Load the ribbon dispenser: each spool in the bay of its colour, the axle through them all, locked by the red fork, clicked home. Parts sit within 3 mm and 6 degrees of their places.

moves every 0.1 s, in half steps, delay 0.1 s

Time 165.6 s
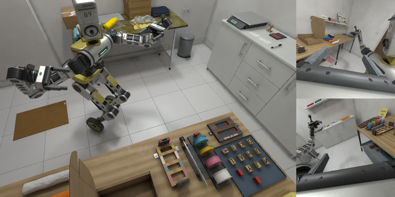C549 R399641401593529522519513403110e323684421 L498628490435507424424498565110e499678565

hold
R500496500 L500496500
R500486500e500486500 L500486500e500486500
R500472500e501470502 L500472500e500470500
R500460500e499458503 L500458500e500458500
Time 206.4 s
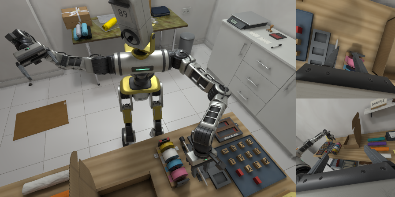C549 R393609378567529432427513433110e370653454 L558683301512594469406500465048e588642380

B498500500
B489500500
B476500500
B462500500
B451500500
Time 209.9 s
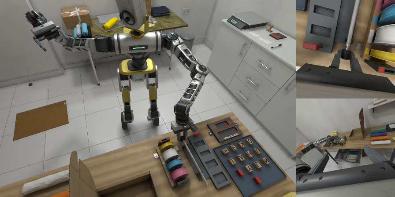C549 R385609432567529432427513433110e362653507 L550705353511595470406500466027e578652433

L483414519
L464434542
L443466567
L432488579
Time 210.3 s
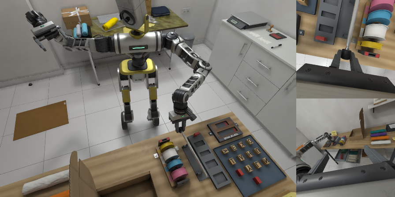C549 R385609432567529432427513433110e362653507 L544692360511595469406500466027e581647434

L429500582
L429504582
L429504582
L429504582
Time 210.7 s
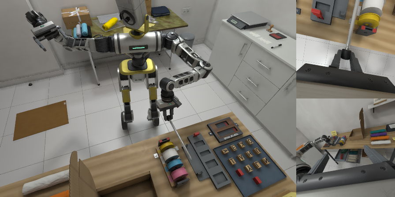C549 R385609432567529432427513433110e362653507 L527691380511594469406500466027e582649435

L429504582
L427502583e467504480
L427502583e465482474
L429504582e455466469
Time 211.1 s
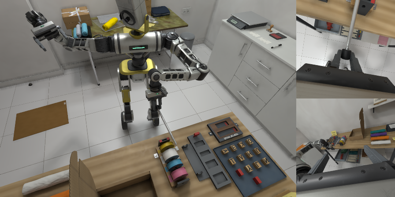C549 R385609432567529432427513433110e362653507 L514692396511595469406500466027e578650433

L434512578e449466469
L447536561502498499500e455486475
L465560540e466514487
L484562516e489526498
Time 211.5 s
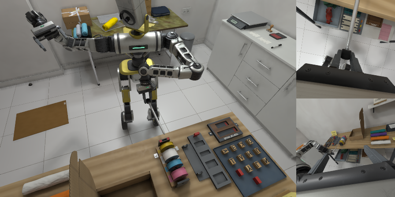C549 R385609432567529432427513433110e362653507 L501697411512595470406501465027e568645427

L499548496
L507526483
L509508478
L507500485
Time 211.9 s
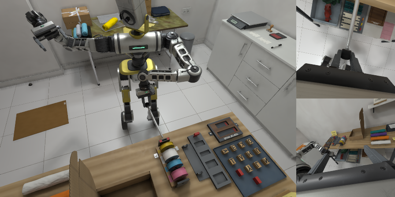C549 R385609432567529432427513433110e362653507 L501706410512595470406500465027e566649427

L502498495498500501500
hold
hold
L499500498
L501502496
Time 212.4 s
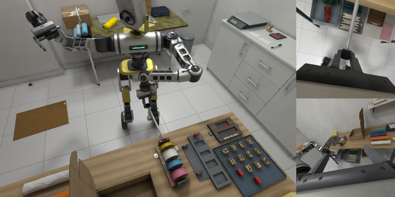C549 R385609432567529432427513433110e362653507 L501706409511595470406500465027e567649427

L502502493500502500500
L504500492
L503500490
L503500490
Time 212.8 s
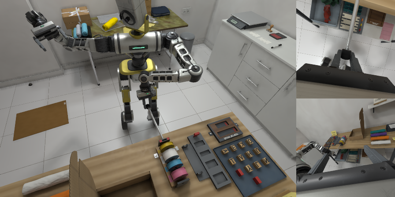C549 R385609432567529432427513433110e362653507 L502706408511595470406500466027e568649427

L505498490
L505498490
L505500490
L504500488
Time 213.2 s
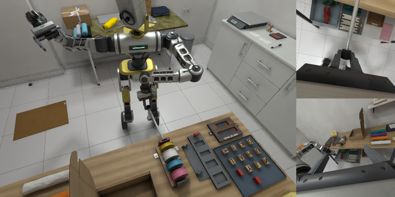C549 R385609432567529432427513433110e362653507 L503706405511595470406500466027e568649427

L503500490
hold
L501500497
hold
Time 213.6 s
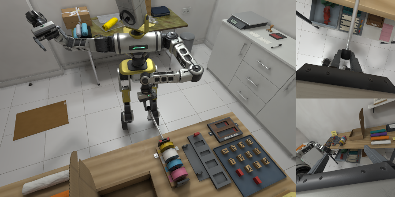C549 R385609432567529432427513433110e362653507 L503706404511595470406500466027e569648428

hold
L505500485
L511500471
L516498454
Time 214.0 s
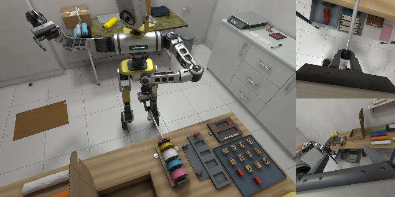C549 R385609432567529432427513433110e362653507 L504706402511595470406500466027e569648428

L520498442
L523498439
L523500439
L524500436
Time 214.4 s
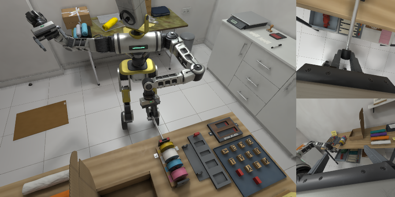C549 R385609432567529432427513433110e362653507 L508706390511595470406500466027e570647428

L524498436
L522498437
L522500437
L522500437
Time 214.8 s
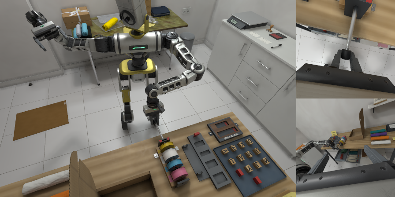C549 R385609432567529432427513433110e362653507 L513706376511595470406500466027e570647428

L523498439
L521498444
L519500451
L515500459
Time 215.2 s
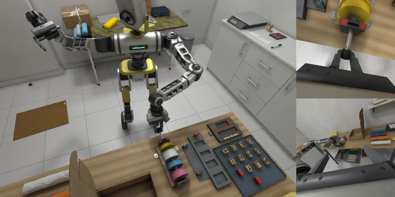C549 R385609432567529432427513433110e362653507 L518706363511595470406500466027e566647426

L511498466
L507498478
L504498486
L502500493
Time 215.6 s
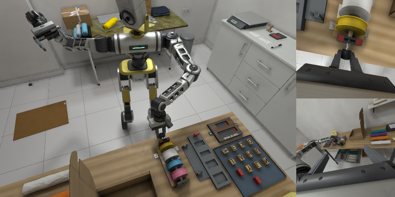C549 R385609432567529432427513433110e362653507 L521706355511595470406500466027e563646425

L501500496
hold
hold
hold
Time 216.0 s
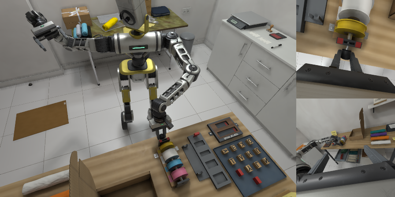C549 R385609432567529432427513433110e362653507 L521706354511595470406500466027e562646425

L501498497
L503498497498502501500
L502498495
L504500492
L504500492
